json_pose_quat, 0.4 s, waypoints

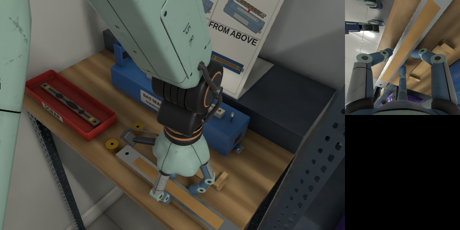R 360 -81 23, -1 0 -100, 91 -41 0, 45, tips 0 -33 147, 25 15 145, -25 15 146. Base. Camera 48 -141 517, 70 17 -70, 28 -96 4
{"arm": {"position": [0.360, -0.081, 0.023], "rotation": [0.001, -0.840, -0.543, 0.003], "gripper": 0.045, "thumb": [0.000, -0.033, 0.147], "index": [0.025, 0.015, 0.145], "middle": [-0.025, 0.015, 0.146]}, "base": [0.000, 0.000, 0.000]}

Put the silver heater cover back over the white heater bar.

{"arm": {"position": [0.360, -0.081, 0.028], "gripper": 0.030, "thumb": [0.000, -0.026, 0.145], "index": [0.025, 0.011, 0.145], "middle": [-0.024, 0.011, 0.145]}}
